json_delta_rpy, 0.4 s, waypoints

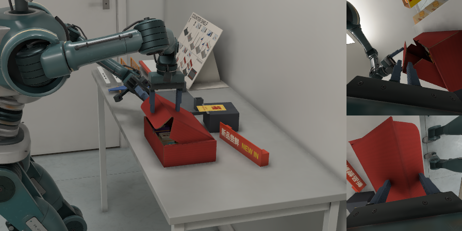R 460 -5 932, -4 0 -100, -100 0 4, 75. L 425 143 926, 1 -100 0, 71 1 -70, 16. Base. Camera -7 -1733 1594, 26 90 -36, 96 -27 1

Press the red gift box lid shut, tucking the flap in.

{"right": {"position": {"x": 1.2, "y": 0.2, "z": -0.7}, "rotation": {"roll": 0.1, "pitch": -0.2, "yaw": -0.1}, "grip": 0.68}, "left": {"position": {"x": 20.8, "y": 66.7, "z": 6.2}, "rotation": {"roll": 2.2, "pitch": 10.3, "yaw": 6.4}}}
